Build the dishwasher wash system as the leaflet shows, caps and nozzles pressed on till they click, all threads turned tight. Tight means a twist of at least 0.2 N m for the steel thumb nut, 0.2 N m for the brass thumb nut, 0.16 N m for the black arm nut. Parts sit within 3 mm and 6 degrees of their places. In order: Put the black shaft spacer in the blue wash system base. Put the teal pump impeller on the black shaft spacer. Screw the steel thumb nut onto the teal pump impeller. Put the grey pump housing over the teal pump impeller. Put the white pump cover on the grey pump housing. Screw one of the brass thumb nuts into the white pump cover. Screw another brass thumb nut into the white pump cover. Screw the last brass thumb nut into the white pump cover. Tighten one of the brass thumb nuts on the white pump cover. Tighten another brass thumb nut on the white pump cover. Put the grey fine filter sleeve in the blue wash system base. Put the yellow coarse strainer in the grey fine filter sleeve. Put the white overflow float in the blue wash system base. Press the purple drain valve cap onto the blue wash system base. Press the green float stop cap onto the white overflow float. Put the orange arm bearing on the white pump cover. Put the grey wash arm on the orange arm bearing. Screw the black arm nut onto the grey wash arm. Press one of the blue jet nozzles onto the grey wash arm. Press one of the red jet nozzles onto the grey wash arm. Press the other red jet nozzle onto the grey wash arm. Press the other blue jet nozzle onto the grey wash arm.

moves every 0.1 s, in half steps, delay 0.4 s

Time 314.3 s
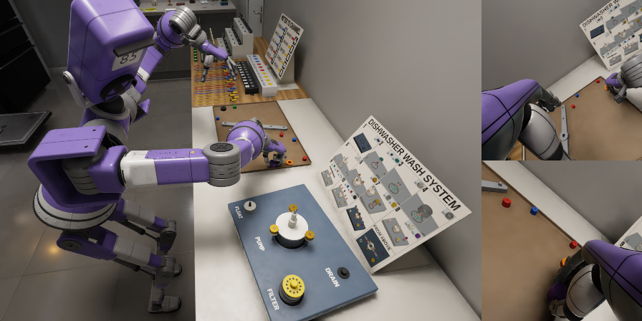C541 R533673442500600500596500529021t515527624i523564626m506563625r490541558e487605366 L479599479500600500401500485096t515512623i521394624m504394625r487393622e413585529

R531478399500508500500i499494498r500501499e487484421
R530478401500508500500e483484426
R532478395499510501500t501511498i499493498
R531478399499508501500t501512497
R533476400500508500500
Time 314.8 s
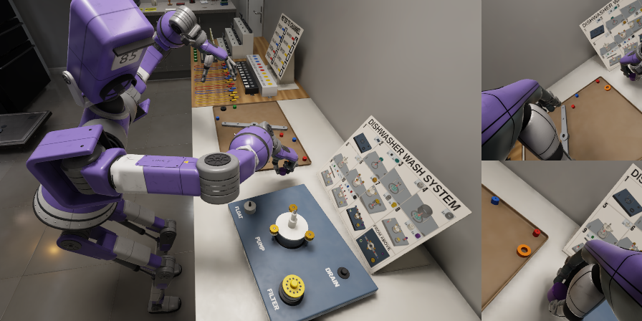C541 R541664416500600500598500522021t515527624i523564626m506563625r490542556e485598344 L479599479500600500401500485096t515512623i521394624m504394625r487393622e413585529

R531476399500510500500m500496499e474490442
R532476398500510500500e473490446
R532478398500508500500t502512497m500495498e476492455
R531484399499508501500i499492498e475496459
R532484395499510499500e477496463
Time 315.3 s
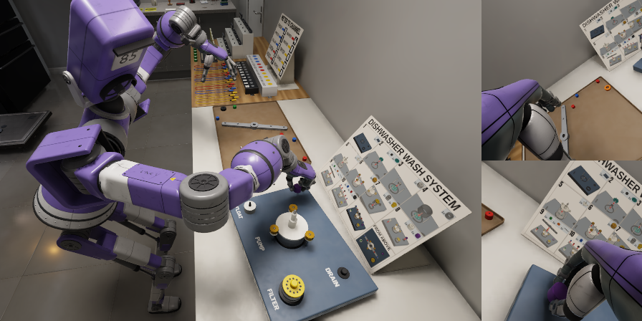C541 R549658389500600500599500514020t515528624i524564626m506563625r490543556e479596326 L479599479500600500401500485096t515512623i521394624m504394625r487393622e413585529

R530492398499510499500
R531494396500508500500
R532494398500508500500
R532492395500510500500
R530496401500510500500
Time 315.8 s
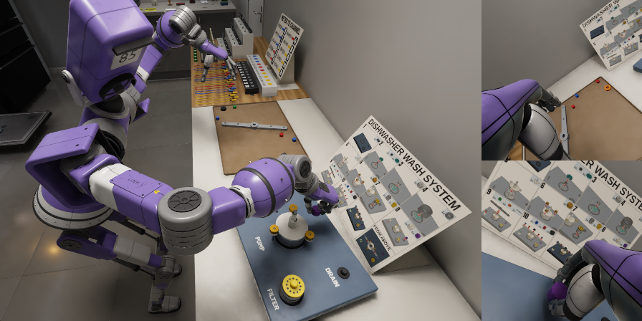C541 R558653360500600500600500505020t515528624i524563626m506563625r490543556e473595315 L479599479500600500401500485096t515512623i521394624m504394625r487393622e413584529

R530502403499508499500e500504497
R524512422499506499500
R517516445499506499500
R510512471
hold
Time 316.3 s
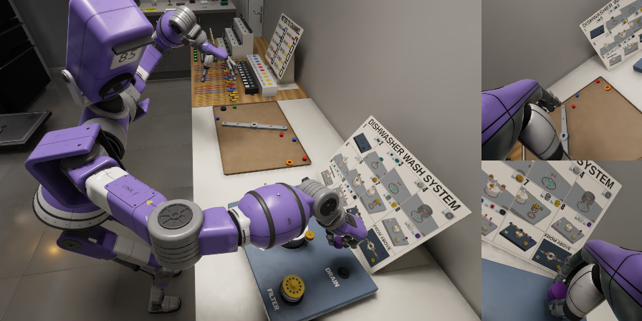C541 R566653333499600500600501498020t515528624i524563626m506563625r490543556e470597311 L479599479500600500401500485096t515512623i521394624m504394625r487393622e413585529

hold
hold
hold
R500520497506500500500
R501540496508500500500
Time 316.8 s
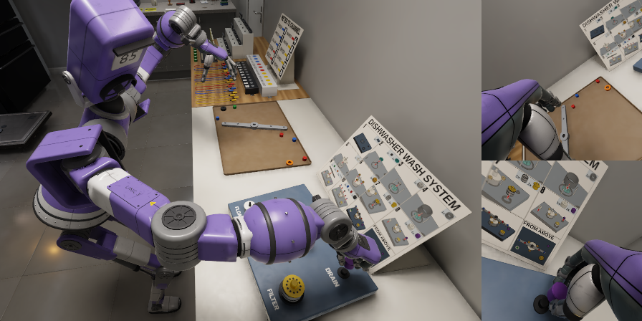C541 R568655326500600499600500495020t515528624i524563626m506563625r490543556e471599312 L479599479500600500401500485096t515512623i521394624m504394625r487393622e413585529

R501544496508500500500
R500534500
R500522500503500500500
R500514500
R500510500
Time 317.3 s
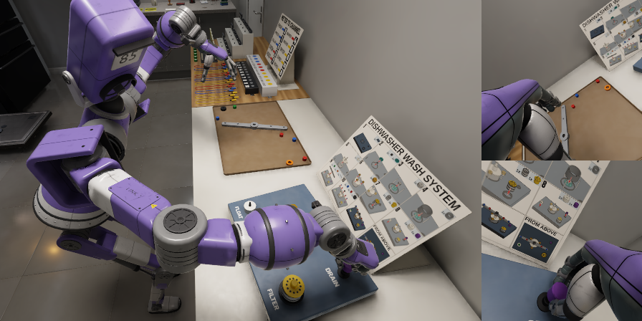C541 R568662325500600504600500495020t515528624i524563626m506563625r490543556e471603312 L479599479500600500401500485096t515512623i521394624m504394625r487393622e413585529

R500510500
hold
R500502500
hold
hold
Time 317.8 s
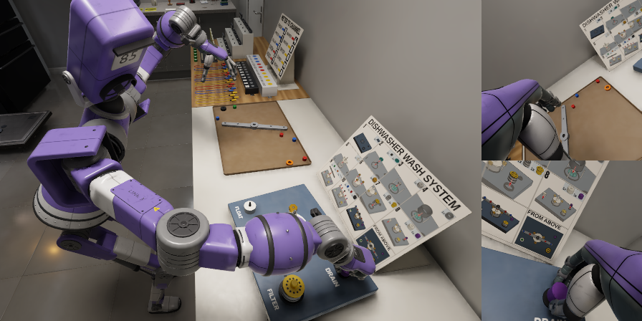C541 R568666325500600505600500495020t515528624i524563626m506563625r490543556e471605312 L479599479500600500401500485096t515512623i521394624m504394625r487393622e413585529

R500502500t501520494i498488496m499493498r500500501
R500504500t502528490i498484494m499489496
R500504500t503528489m499488495
R500504500t504529489i497483494m500487495
Rr500500499
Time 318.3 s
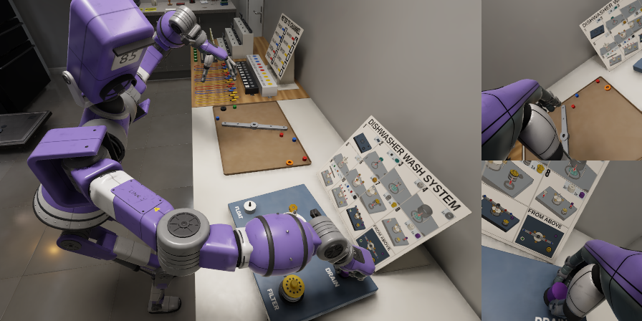C541 R568666325500600505600500495020t515528624i524563626m506563625r490543556e471605312 L479599479500600500401500485096t515512623i521394624m504394625r487393622e413585529

R500502500
R500506500
R500510500
R500512500
R499516499
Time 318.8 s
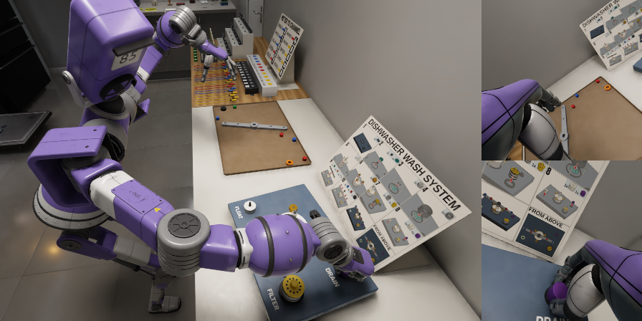C541 R568667325500600505600500495019t515529624i524563626m506562625r490543556e471606312 L479599479500600500401500485096t515512623i521394624m504394625r487393622e413585529

R499518499
R500520500
hold
R499520499
hold
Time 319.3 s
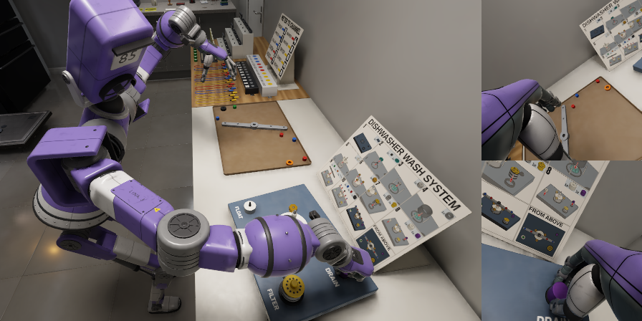C541 R568668325501600506600499495018t515528624i524562625m506561625r490543556e471606312 L479599479500600500401500485096t515512623i521394624m504394625r487393622e413585529

hold
R499512499t503527491i498485495m500490497
R499504499t503524492i498486495m500492497
R500500500t502522493i498487495
R500496500t502521494i497488496m499492497
R500492500t502520494m499493497
R500490500
